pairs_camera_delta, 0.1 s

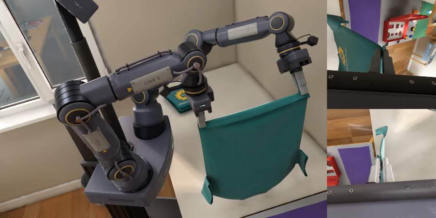R 116 40 842, 21 77 61, -20 -57 79, 4. L 436 -57 863, 29 96 -5, 3 -6 -100, 4. Base. Camera 1048, -20 -77 -60

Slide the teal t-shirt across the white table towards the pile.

R: position x=+0 y=-1 z=-1 rotation rx=-0.1 ry=+0.0 rz=+0.1 grip=-1 | L: position x=+0 y=-2 z=-1 rotation rx=-0.1 ry=+0.0 rz=+0.0 grip=-2 | base forward=+0 left=+0 turn_left=+0.0
